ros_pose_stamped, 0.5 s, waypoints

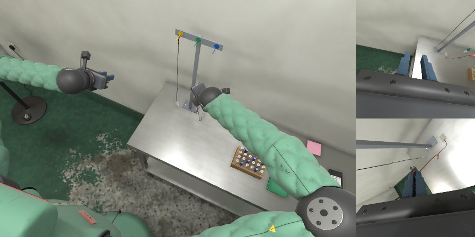R 763 -177 400, 49 38 -79, -36 -74 -58, 4. L 641 182 472, 74 0 -67, 0 -100 0, 26. Camera 203 -330 1235, 44 19 -88, 43 -90 2
right_pose: {position: {x: 0.7632, y: -0.1770, z: 0.4001}, orientation: {x: -0.911, y: 0.252, z: -0.198, w: 0.261}}
right_gripper: {position: 0.0037}
left_pose: {position: {x: 0.6412, y: 0.1825, z: 0.4720}, orientation: {x: 0.914, y: 0.000, z: 0.406, w: 0.002}}
left_gripper: {position: 0.0257}

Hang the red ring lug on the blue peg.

right_pose: {position: {x: 0.8012, y: -0.1751, z: 0.4986}, orientation: {x: -0.890, y: 0.098, z: -0.418, w: 0.153}}
right_gripper: {position: 0.0004}
left_pose: {position: {x: 0.6412, y: 0.1825, z: 0.4718}, orientation: {x: 0.914, y: 0.000, z: 0.405, w: 0.002}}
